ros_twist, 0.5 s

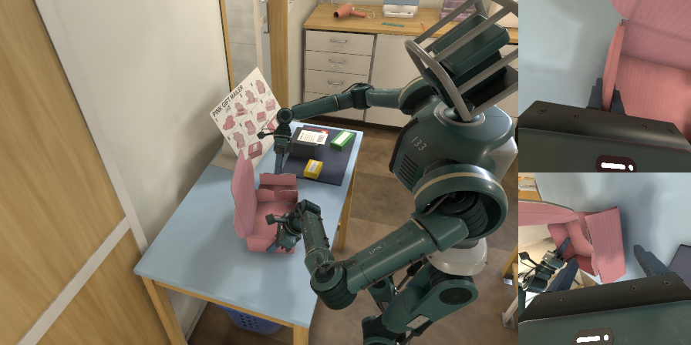R 517 -216 89, 3 68 -73, 9 -73 -67, 100. L 494 87 24, 56 5 -83, 9 -100 0, 9. Base. Camera 317 850 1019, 19 -74 -65, -98 -20 -6

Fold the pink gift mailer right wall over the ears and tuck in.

right_twist: {linear: {x: -0.011, y: 0.118, z: -0.011}, angular: {x: 0.02, y: 0.00, z: 0.01}}
right_gripper: {position: 0.100}
left_twist: {linear: {x: 0.000, y: 0.000, z: 0.000}, angular: {x: 0.00, y: 0.00, z: 0.00}}
left_gripper: {position: 0.009}
cmd_vel: {linear: {x: 0.000, y: 0.000}, angular: {z: 0.000}}
